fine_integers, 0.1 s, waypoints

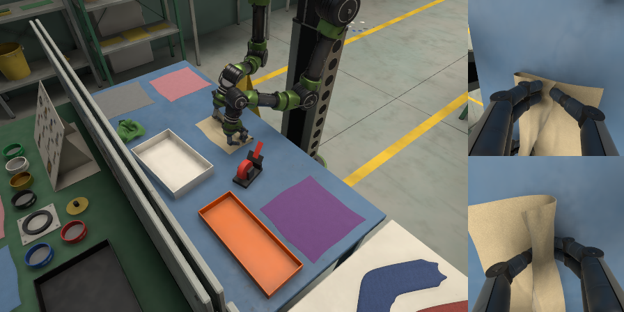R 438 -55 19, 0 0 -100, -100 0 0, 12, tips 0 -14 143, 12 14 145, -12 16 146. L 475 130 27, -35 -2 -94, 94 4 -35, 12, tips 0 15 145, 12 -13 146, -12 -13 146. Base. Camera 1062 915 944, -40 -57 -72, -80 60 -3
43831,-5491,1854,22194,-22212,7,1220,0,-1436,14339,1152,1381,14520,-1151,1608,14593,47490,12959,2715,-19919,-20702,3741,1158,0,1529,14523,1152,-1336,14640,-1152,-1341,14633,0,0,0

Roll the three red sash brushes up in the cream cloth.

43838,-5498,1796,22182,-22223,8,53,0,-929,14150,1151,1074,14410,-1151,1016,14414,47659,12869,3735,-19979,-20784,3597,2220,0,2229,14523,1151,-2137,14640,-1152,-2141,14633,4,-36,-1
